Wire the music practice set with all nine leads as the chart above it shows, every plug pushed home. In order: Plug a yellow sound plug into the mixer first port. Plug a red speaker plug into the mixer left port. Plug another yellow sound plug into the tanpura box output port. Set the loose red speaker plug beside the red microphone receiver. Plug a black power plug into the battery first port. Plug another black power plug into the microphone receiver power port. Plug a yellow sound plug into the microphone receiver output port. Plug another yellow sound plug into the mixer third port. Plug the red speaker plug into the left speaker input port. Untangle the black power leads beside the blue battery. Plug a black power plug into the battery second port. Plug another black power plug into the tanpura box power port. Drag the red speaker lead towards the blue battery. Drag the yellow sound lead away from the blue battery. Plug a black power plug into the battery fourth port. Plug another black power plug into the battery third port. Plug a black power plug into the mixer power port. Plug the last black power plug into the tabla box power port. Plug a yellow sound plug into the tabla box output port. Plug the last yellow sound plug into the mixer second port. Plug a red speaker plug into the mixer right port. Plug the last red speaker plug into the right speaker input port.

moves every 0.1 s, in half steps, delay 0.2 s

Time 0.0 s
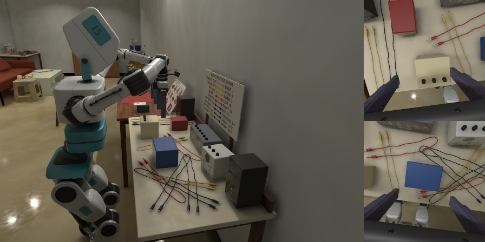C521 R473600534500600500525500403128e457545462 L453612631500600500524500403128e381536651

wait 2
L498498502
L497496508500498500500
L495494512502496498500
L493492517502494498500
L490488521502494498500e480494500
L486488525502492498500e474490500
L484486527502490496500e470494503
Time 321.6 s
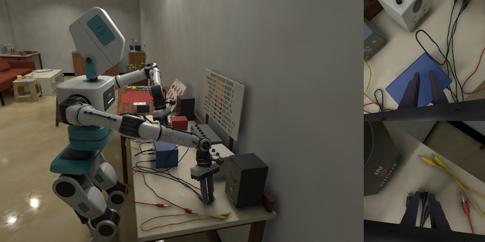C521 R534673451516597480422500437022e454583447 L484636529524597490464500407023e453556608

R498500498
hold
hold
hold
hold
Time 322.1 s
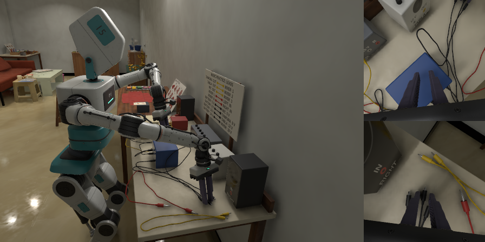C521 R533673451516597480422500437022e453583446 L484636529524597490464500407023e453556608

hold
hold
hold
R500500500500500500477
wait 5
R498490500 L500502500498500502500
R496464502500498500500e495470492 L496508496489502509500
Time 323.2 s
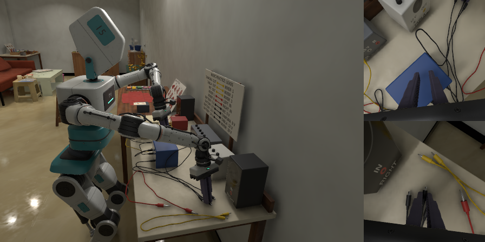C521 R533673451516597480422500438010e454583446 L484636529524597490464500407023e453556608

R487436511500496500500 L493514495480504518500
R464414529500492500500 L492518495468506527500
R444406547500486500500 L491520493466506529500
R429412557500480502500 L493514495474504520500
R417426564500476504500e463444465 L497508494483502512500
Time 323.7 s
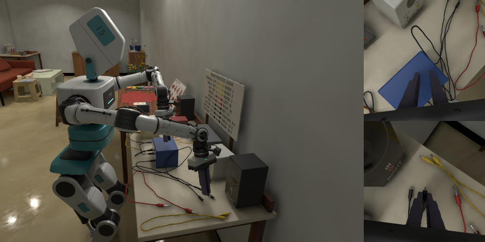C521 R529660454518596481424501435010e450573441 L482638528511596476463481409023e453564616

R406442569500472504500e463450469
R400456573500468504500 L500502500498500502500
R396466573503466506500
R394474574503464506500
R390482574503460506500e481482490
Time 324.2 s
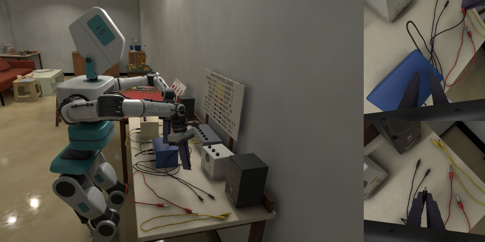C521 R503640474522597486445500416010e438558429 L481641527499593462464464414023e453572622

R390488578501460506500e490480499
R395496582501458506500e501480510
R399504587500458504500
R406516595500456502500
R416532598500456500500
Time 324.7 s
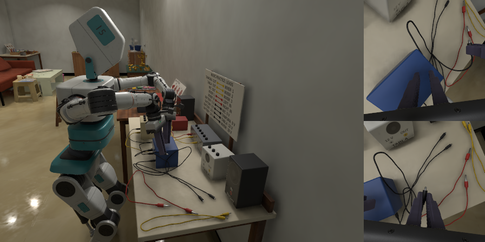C521 R474636495523597495480500402010e436553430 L482641527499593462464465414023e453572622

R429550601502456498500
R444566593504460498500e556518587
R460586574504470498500e554536584
R480594550502480500500e546552564
R498582526e531556535
